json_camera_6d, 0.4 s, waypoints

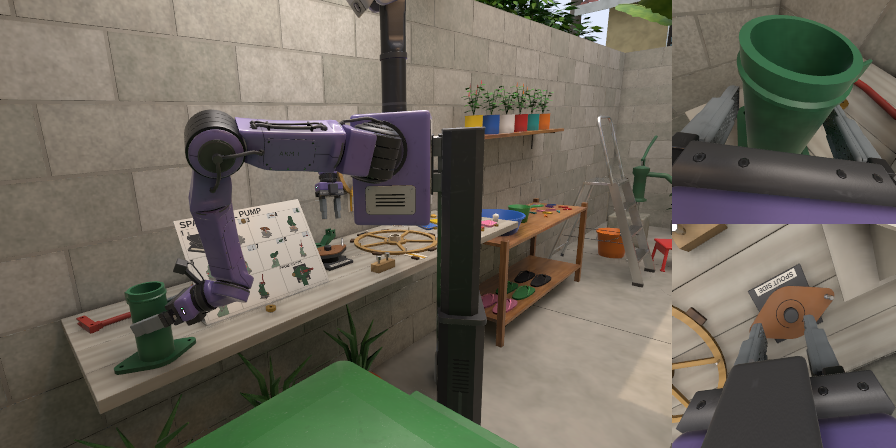R -18 -31 1429, 8 100 -3, -90 6 -43, 44. L -416 211 869, -92 37 13, 5 -23 97, 94. Base. Camera 1282, -5 -97 -23
{"right": {"position": [-0.018, -0.031, 1.429], "rotation": [0.431, -0.059, -0.900, -0.899, 0.062, -0.434], "gripper": 0.044}, "left": {"position": [-0.416, 0.211, 0.869], "rotation": [-0.391, -0.900, -0.194, 0.049, -0.231, 0.972], "gripper": 0.094}, "base": [0.000, 0.000, 0.000]}

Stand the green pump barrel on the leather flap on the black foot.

{"right": {"position": [-0.018, -0.031, 1.429], "rotation": [0.431, -0.059, -0.900, -0.899, 0.062, -0.434], "gripper": 0.044}, "left": {"position": [-0.419, 0.213, 0.869], "rotation": [-0.392, -0.900, -0.194, 0.049, -0.231, 0.972], "gripper": 0.094}, "base": [0.000, 0.000, 0.000]}
